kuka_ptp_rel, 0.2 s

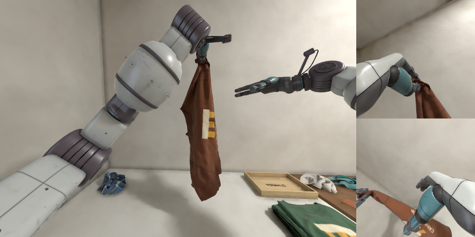R joints 146 57 -85 75 141 -49 42, 845 -275 648, 0 97 -24, 100 0 2, 119, tips 21 -14 152, 30 130 153, 6 130 155. L joints 129 11 -43 91 10 -71 44, 840 -75 797, 91 -17 -37, -36 7 -93, 0, tips 22 -47 153, 31 -68 156, 5 -62 153. Torso joints 353. Base. Head 3 5. Camera 252 5 568, 99 5 -9, 5 -100 0

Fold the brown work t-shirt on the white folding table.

R: PTP_REL {A1 -0.84, A2 -0.65, A3 1.46, A4 -0.64, A5 0.53, A6 0.43, A7 1.23}
L: PTP_REL {A1 -0.23, A2 -0.22, A3 -0.13, A4 0.12, A5 -0.36, A6 -0.10, A7 0.19}
